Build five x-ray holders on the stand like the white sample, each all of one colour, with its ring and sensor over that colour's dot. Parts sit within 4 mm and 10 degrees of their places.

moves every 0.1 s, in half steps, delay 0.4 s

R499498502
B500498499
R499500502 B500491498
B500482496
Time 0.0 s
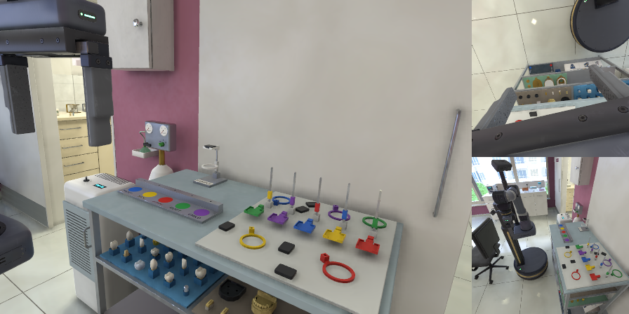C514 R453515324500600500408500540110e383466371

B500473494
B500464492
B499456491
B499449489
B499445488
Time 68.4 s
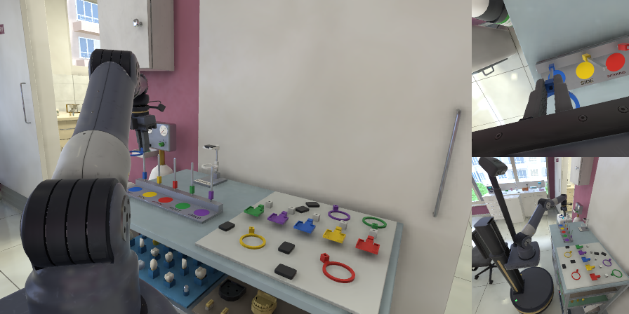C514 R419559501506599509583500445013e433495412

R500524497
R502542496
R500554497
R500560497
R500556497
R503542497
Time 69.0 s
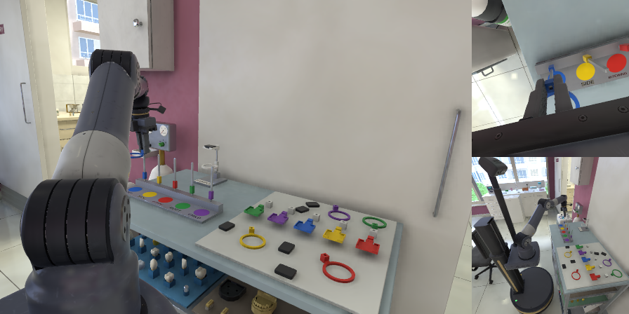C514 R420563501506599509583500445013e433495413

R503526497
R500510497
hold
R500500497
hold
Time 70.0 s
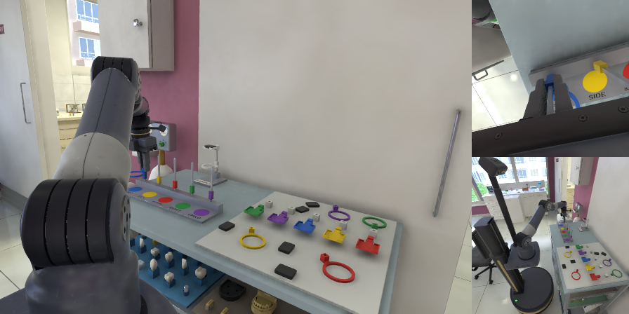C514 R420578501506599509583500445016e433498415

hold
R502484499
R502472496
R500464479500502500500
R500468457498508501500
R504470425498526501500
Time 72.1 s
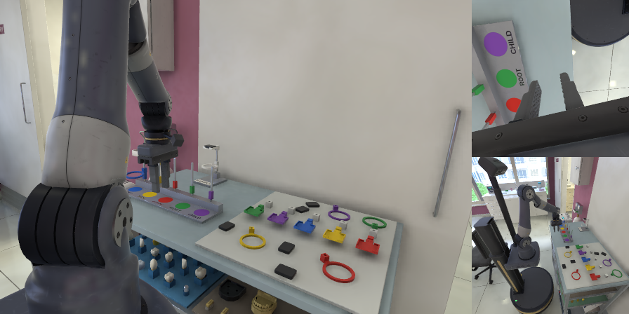C514 R454570431504600499454501411031e449459367

R626516481502566499500
R628518489502564499500
R619520500502556499500
R610524508502546499500
R583528510502526499500
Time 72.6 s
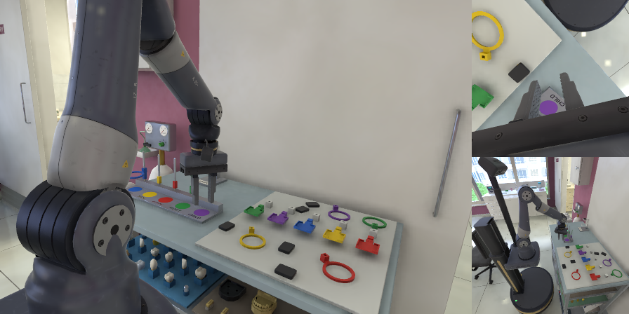C514 R486573419500600499408500460031e458458362

R550532509
R527530506
R511524504
R500514500
R499506498
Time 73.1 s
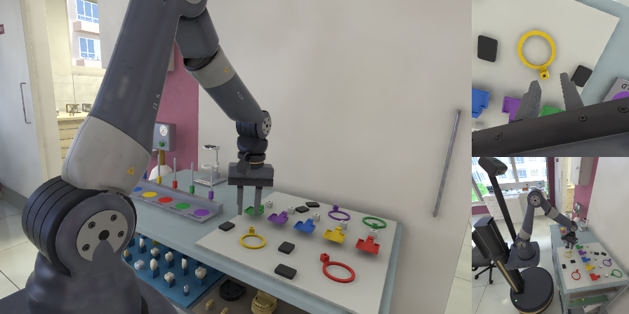C514 R513580419499600500400499499031e473464370

hold
hold
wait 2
R500500500
hold
hold
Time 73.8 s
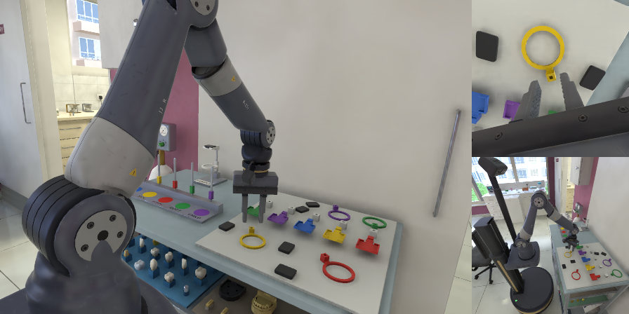C514 R515585420500600500400500498031e477466373

hold
R498514501
R497530503
R498536501
R500530500
R502516499
R500506497
hold
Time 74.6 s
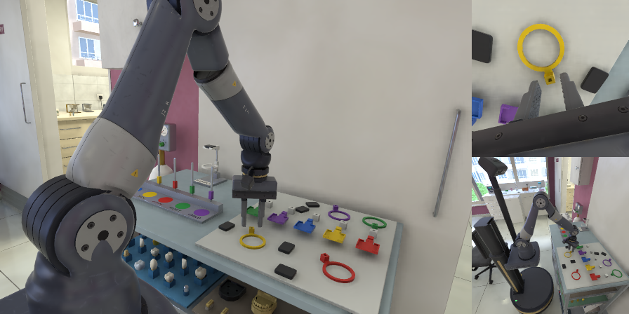C514 R515589421500600500400500498031e478468375

hold
R499498498500502500469
hold
hold
hold
hold
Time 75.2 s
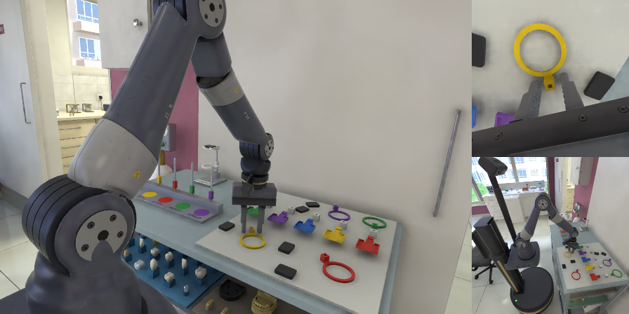C514 R515592420500600500400500498030e480470378

hold
R500496500
R500484500
R500470500
R493448501
R484430506500502500500
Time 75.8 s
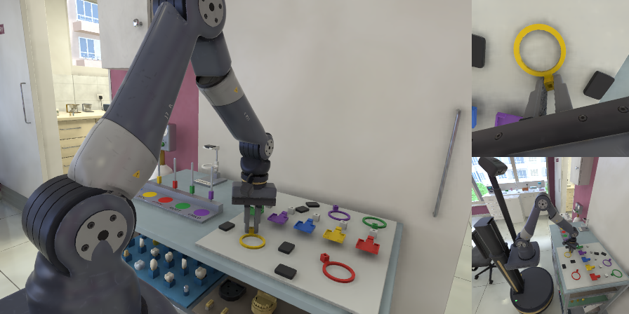C514 R515592420500600500400500499013e480470378

R462424520500508500500
R441428536500514500500
R430438548500516500500
R424444556500516500500
R419452562500516503500
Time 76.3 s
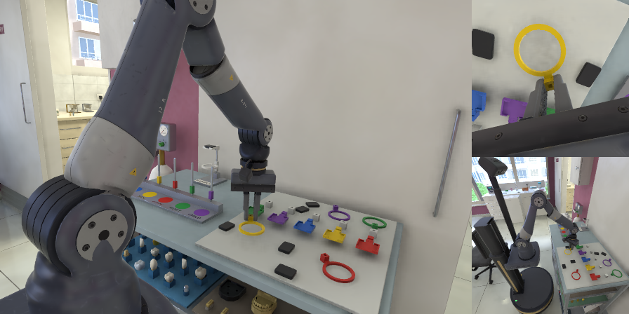C514 R512579422500600500400500501013e472464371

R420456567500518503500
R423460567501518502500
R421462568501518502500
R421464571501518502500
R425468573500518500500
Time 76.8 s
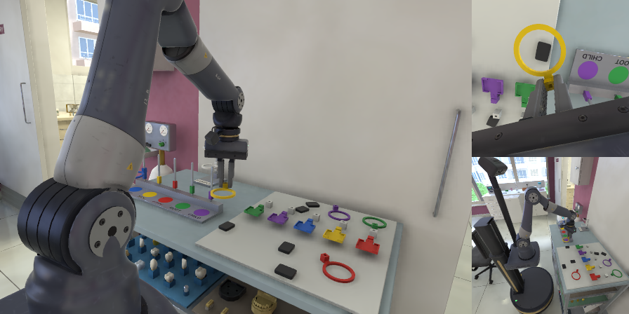C514 R494565435501600500401501514013e463462370

R425468576500518500500
R424470574501518502500
R425472573501518502500
R425472576501518502500
R425474578501516502500
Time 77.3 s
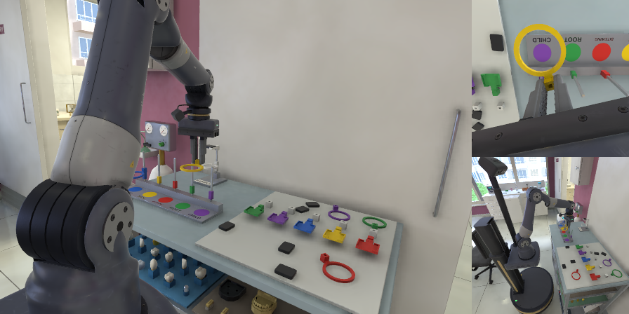C514 R471554457501600499406501533013e455466381

R427478577501516502500
R428484573500514500500
R430490569500512500500
R447506552501508502500
R467520532
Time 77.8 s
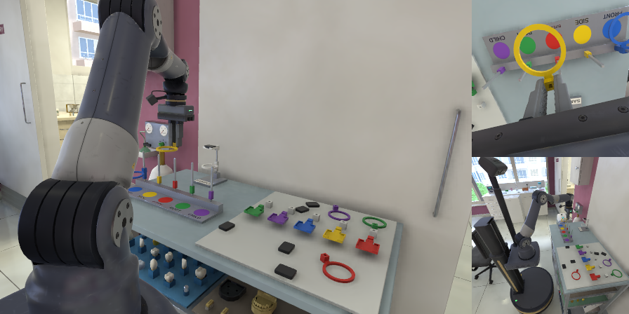C514 R452547477500600500412500547013e450473393

R485526513
R497524503
R502514499
hold
hold
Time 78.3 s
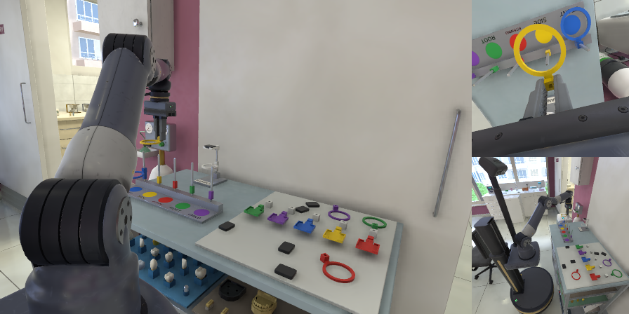C514 R436547493500600499416500555013e443488409

hold
hold
hold
R502496496
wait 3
R501502489
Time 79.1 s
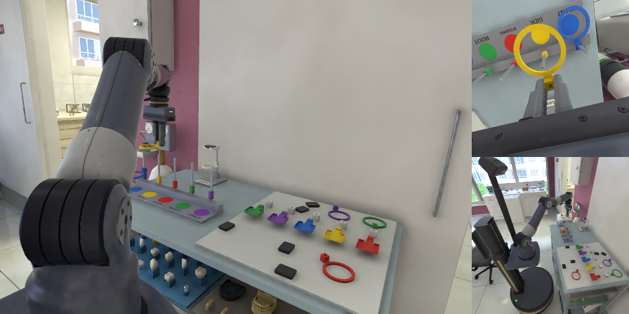C514 R435551494500600500416500555013e443489409

R501508480
R502520477
R501530480
R501528489
R500516494
R500512497
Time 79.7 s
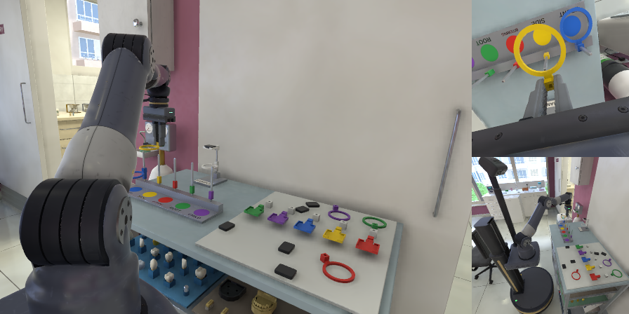C514 R436552491500600500416500555013e443486407

R500510497
hold
hold
hold
R502510499
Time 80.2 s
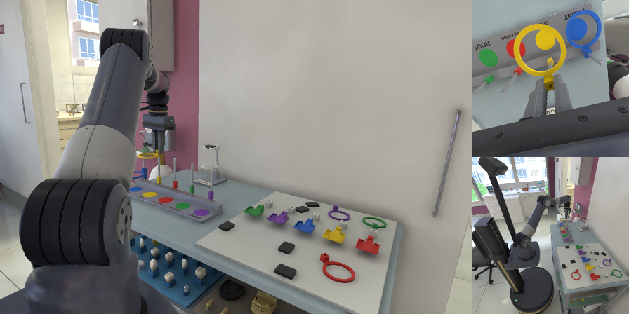C514 R436558489500600500416500555013e443485406

R502524499
R502542496
R502556496
R500558497
R500554497
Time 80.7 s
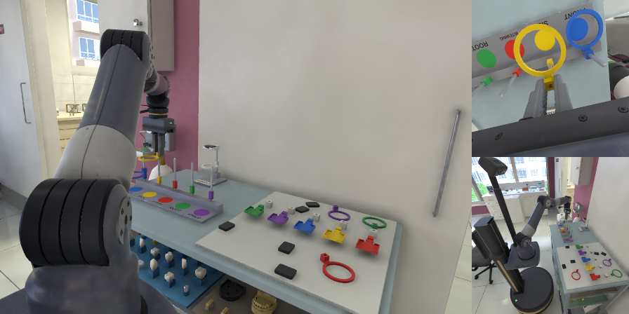C514 R436561490500600500416500555013e443485407

R500542497
R500528497
R500510497
hold
hold
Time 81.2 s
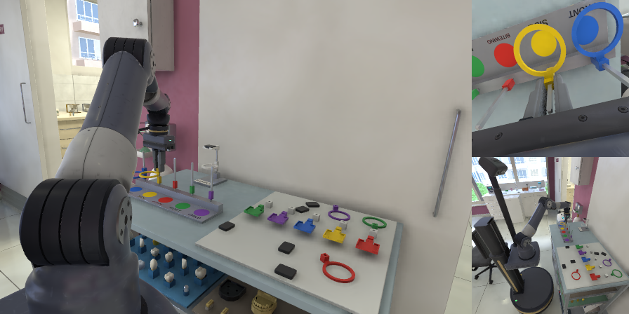C514 R436576489500600499416500555013e442489410

hold
R502500499500500500518
hold
hold
R500498497
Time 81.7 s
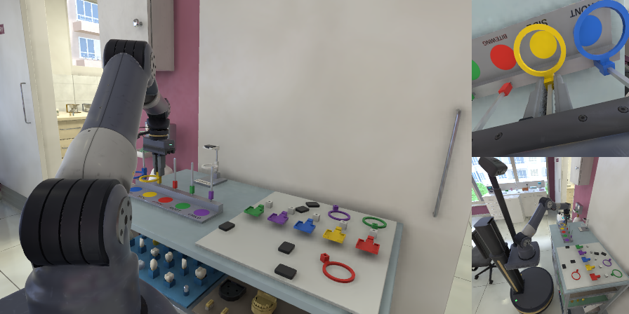C514 R436578489500600500416500555013e442490410

hold
hold
R500484497
R503472497
R518466500
R537468503500498500500
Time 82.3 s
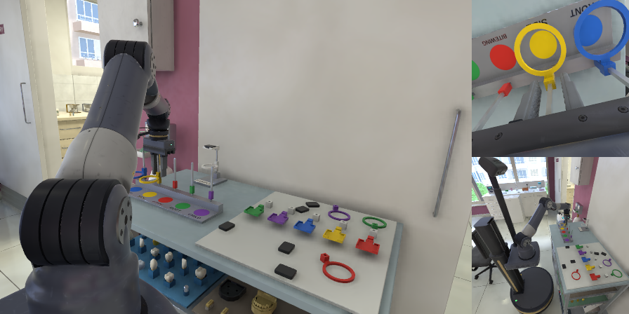C514 R436578490500600500416500555031e442490410

R565472502500494500500
R588480501500488500500
R604486495500484500500
R606492488500482500500
R606494482500482500500
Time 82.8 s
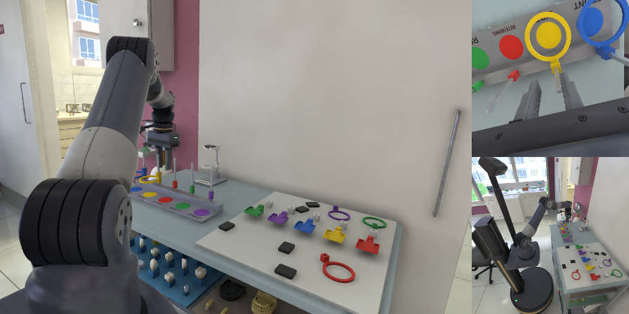C514 R441571490500600500416500554031e444488409

R604494476502482499500
R604496470502482499500
R600498466500480500500
R599500459499480498500
R600500453500480497500
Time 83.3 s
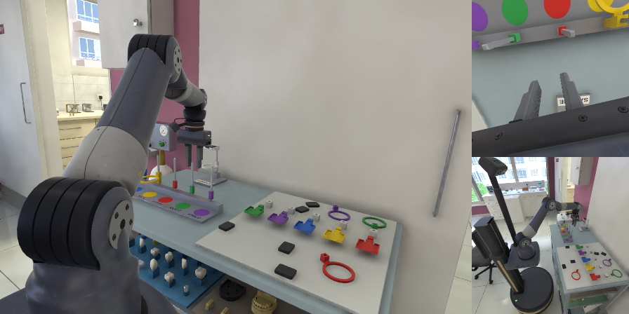C514 R472569487499600500408500538031e459486407

R597500447502480499500
R593502443500480500500
R588502440500480500500
R585502437500480500500
R581502432500478500500
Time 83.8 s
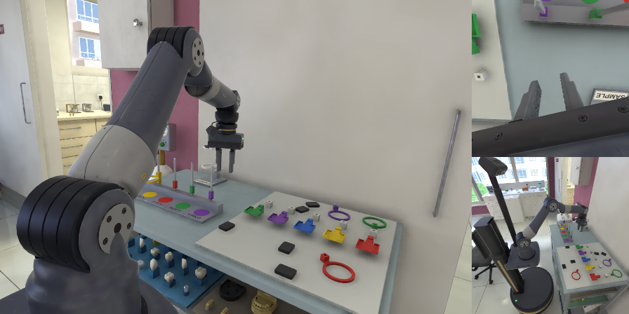C514 R500569475500600500402500520031e471483400

R580504428499478498500
R576504423499480498500
R571504420500480500500
R567504415502480499500
R563506414502480499500
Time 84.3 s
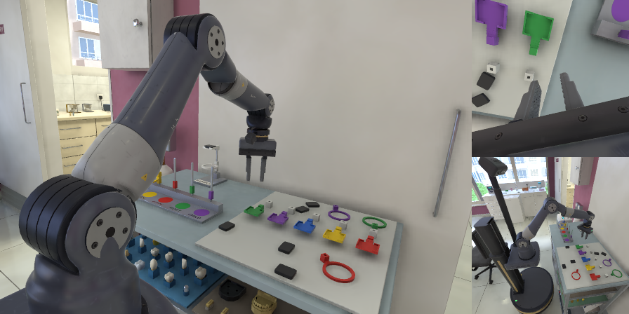C514 R523570458500600500400500499031e482479392

R559506409499480498500
R556506406499480498500
R548508406500482500500
R542510402500482500500
R538512398499482498500
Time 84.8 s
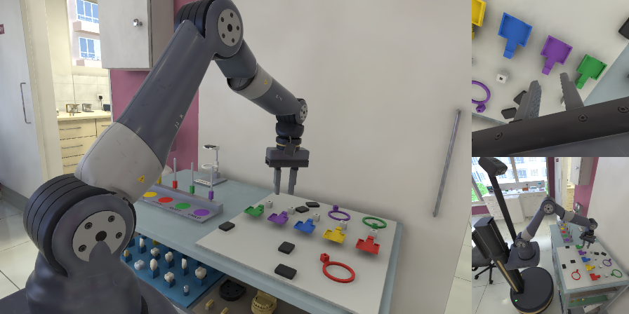C514 R540572437500600500402500482031e487476383

R533512400499484498500
R524516402500488500500
R516520409500490500500
R509524431
R505528454499498498500
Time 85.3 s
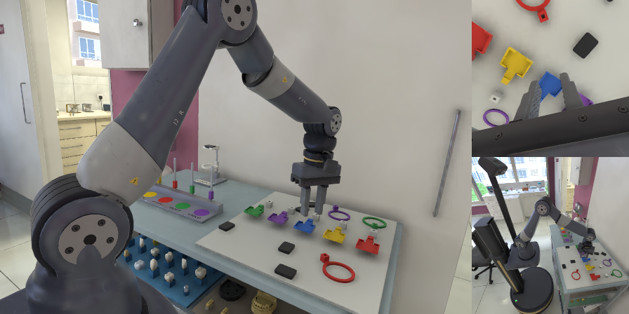C514 R552575410500600500406500465031e492472371

R502528477
R499524490
R499514498
hold
hold
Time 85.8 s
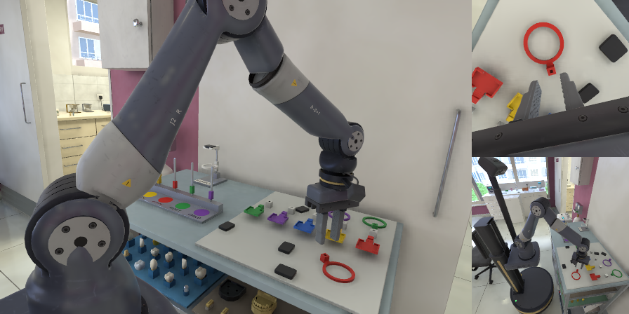C514 R555582392500600500409500459031e495471362

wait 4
R498500501
hold
hold
hold
R499514498
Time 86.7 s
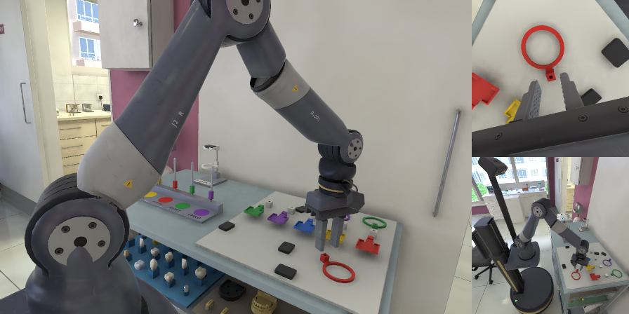C514 R555584391501600500409500459031e496472363

R497530500
R497536500
R497530500
R499518498
hold
hold
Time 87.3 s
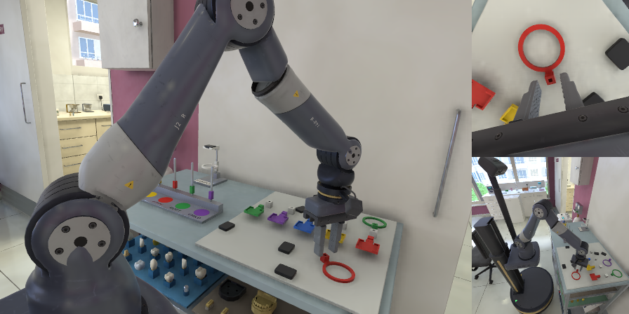C514 R555590392500600500409500459031e499474364

hold
R500498500500500500469
hold
hold
hold
hold
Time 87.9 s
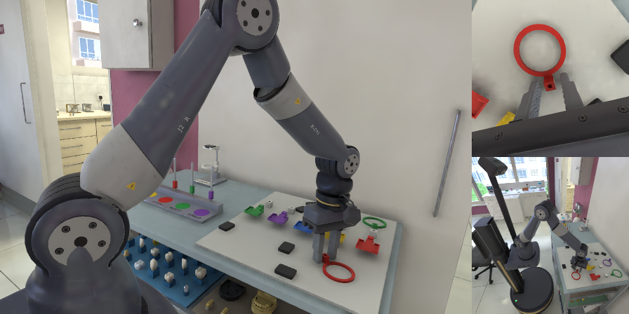C514 R555592392500600500409500459030e500475365

hold
R499492498
R499480498
R496464501
R493446504500502500500
R482436516500506500500
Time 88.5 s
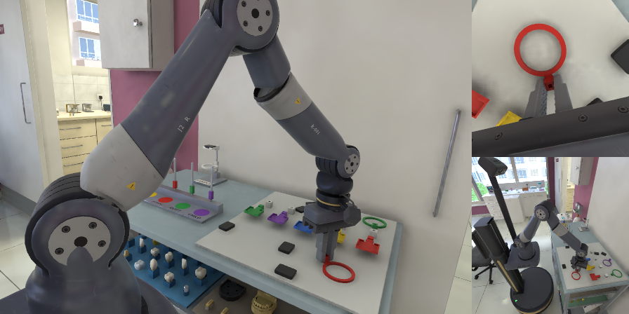C514 R555592392500600500409500459013e500475365

R462434533500512500500
R444440549500516500500
R432446559500518503500
R428456563500520503500
R426462564500522500500
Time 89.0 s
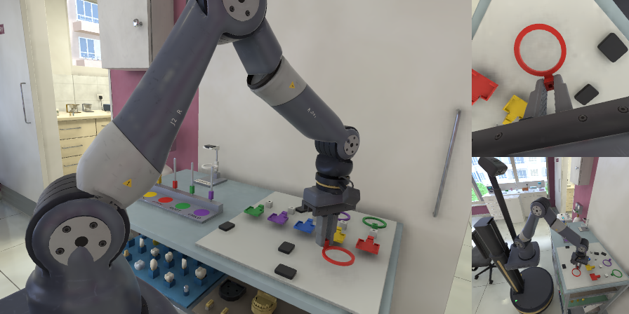C514 R553581393501600500408501461013e494470363

R423466567500524500500
R425470566501522502500
R425472566501522502500
R423474567501524502500
R423476567501524502500
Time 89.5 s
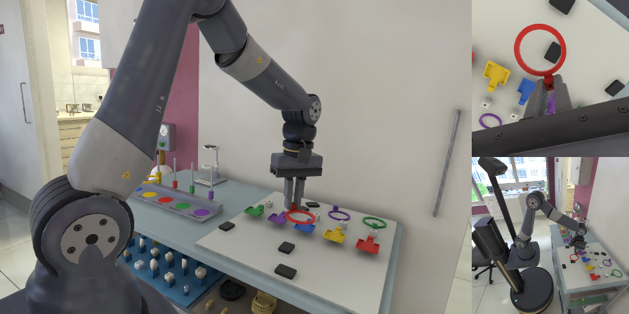C514 R535567410501600499402501479013e479464364

R421476568500524500500
R421476568500524500500
R424478568501524502500
R424480568501524502500
R425480566501524502500
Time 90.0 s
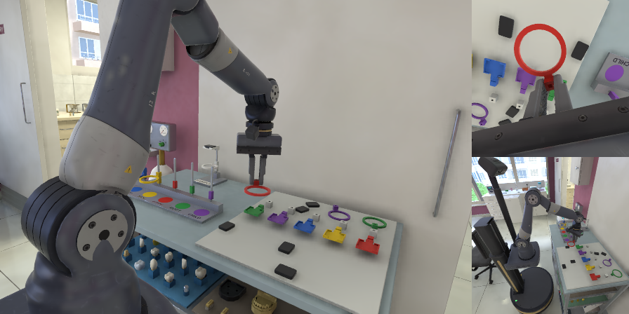C514 R512559430500600500400500503013e468462369

R423480567501524502500
R423482567501522502500
R420482570500522500500
R423484567500522500500
R423484567501522502500
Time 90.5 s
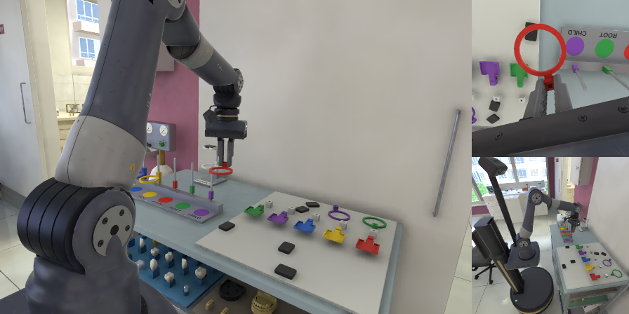C514 R493554448500600500403501524013e463464375

R421486568501522502500
R425492566501518502500
R429498562501514502500
R441506551501510502500
R458518537
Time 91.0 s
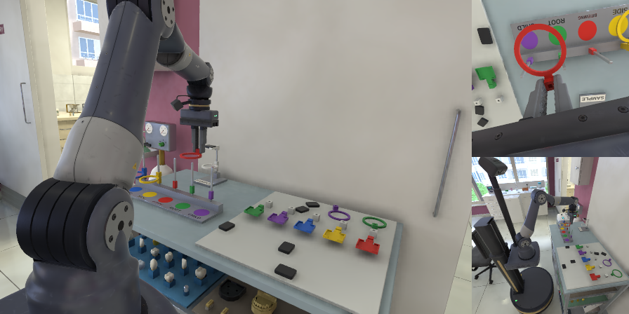C514 R472549467500600499410501544013e457469387

R477526520
R491526505500500500500
R499516498
hold
hold
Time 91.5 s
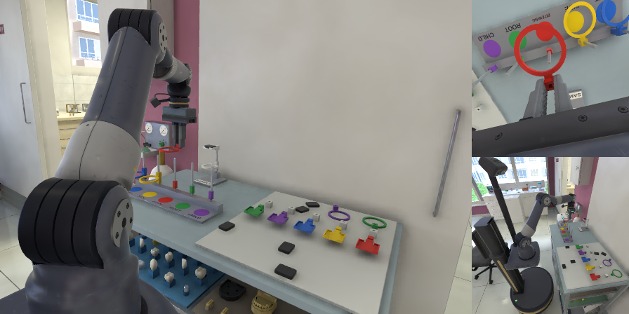C514 R454551483500600499416500555013e451479400

hold
hold
R502498496
hold
R502498496
R502498496
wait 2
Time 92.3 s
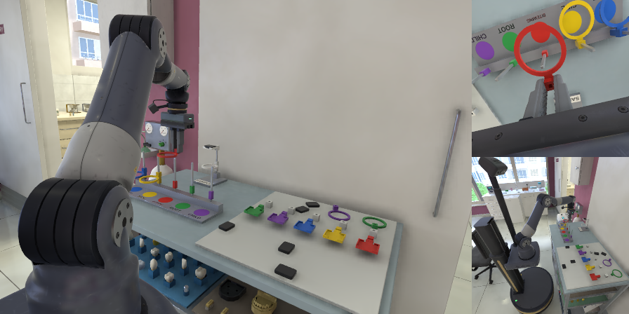C514 R453555484500600499416500555013e450479401

R500498494
R499498490
R498498486
R498498486
R498500486
R498502486
R498504486
R498504489
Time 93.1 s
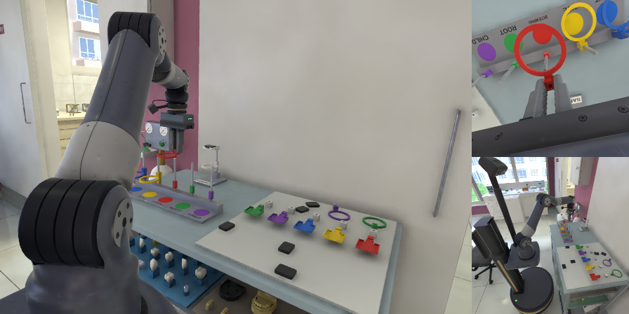C514 R453555482500600499416500555013e450478399

R498506491
R500510494
R502512496
R502510496
R500506497
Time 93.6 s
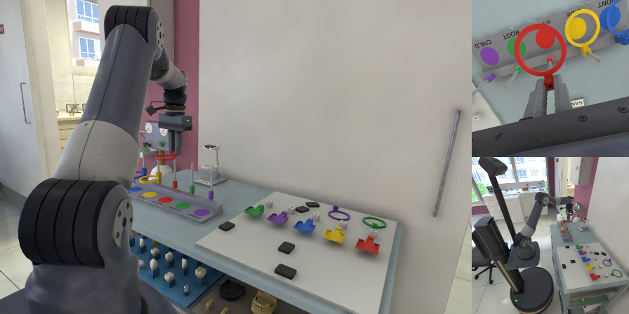C514 R452556479500600499416500555013e450476397

hold
hold
hold
R502510499
R502524499
